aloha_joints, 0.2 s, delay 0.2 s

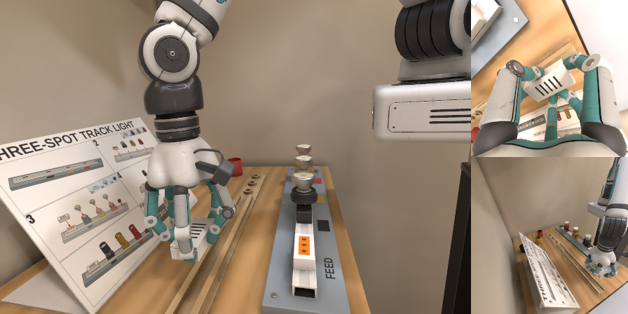R joints -48 36 107 0 37 36, 403 383 113, 0 -1 -100, 98 21 0, 33, tips 0 -28 145, 44 -13 145, 7 22 143, -7 22 143, -44 -13 145. Torso joints 760. Base. Camera 173 661 318, 45 -86 -25, -89 -45 -8
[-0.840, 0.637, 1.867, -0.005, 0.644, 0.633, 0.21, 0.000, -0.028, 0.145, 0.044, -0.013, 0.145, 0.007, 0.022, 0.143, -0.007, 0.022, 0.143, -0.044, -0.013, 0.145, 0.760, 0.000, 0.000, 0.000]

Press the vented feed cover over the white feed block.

[-0.848, 0.659, 1.862, 0.004, 0.622, 0.633, 0.12, 0.000, 0.008, 0.118, -0.009, 0.003, 0.109, 0.007, -0.019, 0.118, -0.007, -0.020, 0.117, 0.009, 0.003, 0.110, 0.760, 0.000, 0.000, 0.000]
